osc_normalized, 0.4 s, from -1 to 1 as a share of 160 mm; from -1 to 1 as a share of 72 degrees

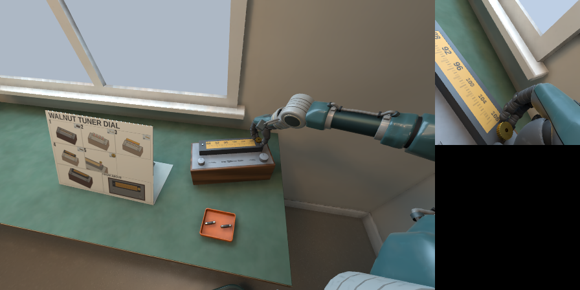R 544 -301 954, -1 -1 -100, 98 19 -1, 30, tips 15 24 124, 23 69 125, 6 69 125, -10 40 65, -22 39 59. Base. Camera 130 -26 1428, 66 -17 -73, -26 -97 0

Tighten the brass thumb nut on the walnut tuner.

[0.008, -0.010, -0.003, -0.004, -0.004, 0.414, 0.38, 0.000, 0.000, 0.000, 0.000, 0.000, 0.000, 0.000, 0.000, 0.000, 0.000, 0.000, 0.000, 0.000, 0.000, 0.000, 0.000, 0.000, 0.000]
